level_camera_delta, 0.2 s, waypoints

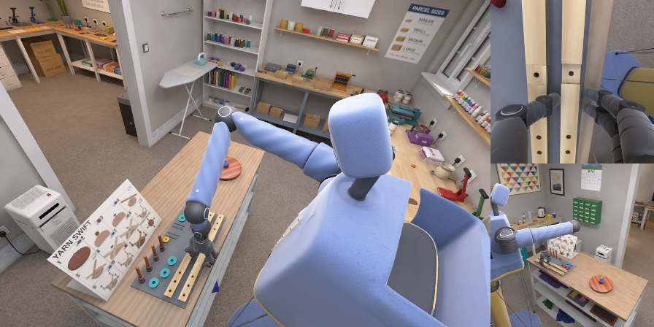R -73 1055 507, 0 100 0, 95 0 -30, 41, tips 0 -32 176, 15 31 178, -15 31 178. Base. Camera 1093, 8 65 76, 99 -13 0

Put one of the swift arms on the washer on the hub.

R496503497500499500501t500500500i500500500m500500500
